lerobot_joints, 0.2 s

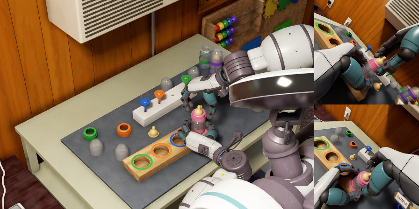R joints 149 71 -133 129 55 -48 57, 627 -280 137, 0 -1 -100, 96 26 0, 63, tips 21 16 153, 30 100 155, 6 100 154. L joints 58 5 -75 106 -47 -80 153, 622 -276 73, 70 -68 -23, -69 -72 0, 44, tips 21 -25 153, 29 -90 155, 6 -90 154. Torso joints 388. Base. Camera -217 691 1269, 56 -51 -66, -67 -74 1
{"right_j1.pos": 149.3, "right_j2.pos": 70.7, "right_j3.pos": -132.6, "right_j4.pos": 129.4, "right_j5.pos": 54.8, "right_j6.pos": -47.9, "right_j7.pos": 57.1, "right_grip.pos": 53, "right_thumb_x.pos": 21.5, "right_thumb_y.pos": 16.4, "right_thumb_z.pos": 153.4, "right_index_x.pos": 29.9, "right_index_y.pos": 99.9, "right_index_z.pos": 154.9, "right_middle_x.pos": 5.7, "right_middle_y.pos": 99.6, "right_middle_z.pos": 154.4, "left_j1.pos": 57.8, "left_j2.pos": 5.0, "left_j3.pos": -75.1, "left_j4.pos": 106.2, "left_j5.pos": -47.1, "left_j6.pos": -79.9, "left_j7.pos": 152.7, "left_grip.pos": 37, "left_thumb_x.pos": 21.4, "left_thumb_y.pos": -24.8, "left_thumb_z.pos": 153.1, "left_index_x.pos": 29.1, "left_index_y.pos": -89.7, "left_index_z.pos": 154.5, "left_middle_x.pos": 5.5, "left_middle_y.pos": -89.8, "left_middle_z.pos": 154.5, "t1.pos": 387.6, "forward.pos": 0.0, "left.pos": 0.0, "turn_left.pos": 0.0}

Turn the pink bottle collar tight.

{"right_j1.pos": 151.0, "right_j2.pos": 72.0, "right_j3.pos": -134.3, "right_j4.pos": 125.7, "right_j5.pos": 69.4, "right_j6.pos": -38.9, "right_j7.pos": 31.6, "right_grip.pos": 53, "right_thumb_x.pos": 21.3, "right_thumb_y.pos": 16.6, "right_thumb_z.pos": 153.4, "right_index_x.pos": 29.9, "right_index_y.pos": 99.8, "right_index_z.pos": 154.9, "right_middle_x.pos": 5.7, "right_middle_y.pos": 100.3, "right_middle_z.pos": 154.4, "left_j1.pos": 57.8, "left_j2.pos": 5.0, "left_j3.pos": -75.1, "left_j4.pos": 106.2, "left_j5.pos": -47.1, "left_j6.pos": -79.9, "left_j7.pos": 152.8, "left_grip.pos": 25, "left_thumb_x.pos": 24.6, "left_thumb_y.pos": -57.0, "left_thumb_z.pos": 144.9, "left_index_x.pos": 29.4, "left_index_y.pos": -67.3, "left_index_z.pos": 149.0, "left_middle_x.pos": 5.9, "left_middle_y.pos": -78.4, "left_middle_z.pos": 151.2, "t1.pos": 387.5, "forward.pos": 0.0, "left.pos": 0.1, "turn_left.pos": 0.0}
